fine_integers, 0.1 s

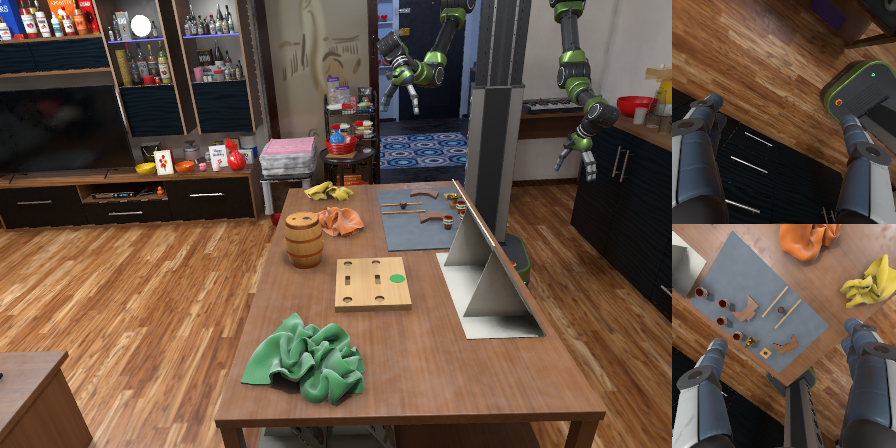R 658 -431 1205, 18 -8 -98, -52 -86 -2, 126, tips 0 -74 146, 12 73 147, -12 73 147. L 593 220 945, 5 -1 -100, -79 -61 -4, 126, tips 0 74 145, 12 -73 147, -12 -73 147. Base. Camera 2300 -294 1552, -87 -22 -44, -21 98 -6
65780,-43085,120496,29859,-8333,2980,12610,0,-7377,14565,1151,7251,14682,-1152,7251,14682,59274,22046,94512,-28011,13814,-770,12610,0,7413,14547,1152,-7301,14660,-1151,-7301,14660,0,0,0

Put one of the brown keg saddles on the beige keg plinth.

65829,-43066,120477,29849,-8328,2978,12610,0,-7383,14560,1151,7260,14675,-1151,7260,14675,59306,22061,94476,-28018,13818,-767,12610,0,7419,14542,1151,-7310,14652,-1151,-7310,14652,-1466,-5461,867
